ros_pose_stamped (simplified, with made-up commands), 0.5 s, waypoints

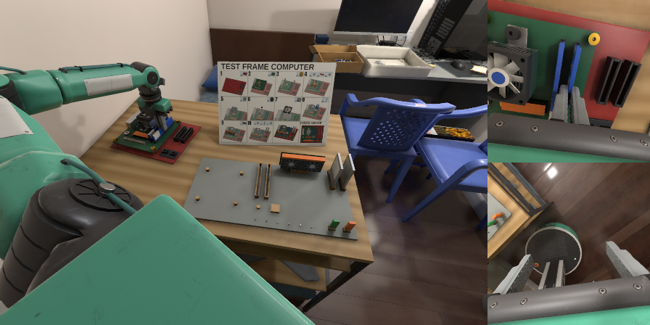R 440 -236 284, 0 0 -100, 0 -100 0, 110. L 423 730 56, 1 1 -100, 37 -93 0, 5. Base. Head 40 47. Camera 113 51 573, 52 44 -73, 64 -77 0
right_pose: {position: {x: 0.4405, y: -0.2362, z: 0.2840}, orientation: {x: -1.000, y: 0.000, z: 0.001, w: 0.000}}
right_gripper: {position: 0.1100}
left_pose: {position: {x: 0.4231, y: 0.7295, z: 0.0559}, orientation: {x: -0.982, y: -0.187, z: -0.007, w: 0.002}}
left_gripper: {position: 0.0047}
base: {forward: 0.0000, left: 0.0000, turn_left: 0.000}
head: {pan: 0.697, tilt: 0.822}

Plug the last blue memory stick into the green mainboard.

right_pose: {position: {x: 0.4413, y: -0.2362, z: 0.2835}, orientation: {x: -1.000, y: 0.000, z: 0.001, w: 0.000}}
left_pose: {position: {x: 0.4236, y: 0.7290, z: 0.0463}, orientation: {x: -0.982, y: -0.187, z: -0.005, w: 0.001}}
left_gripper: {position: 0.0000}
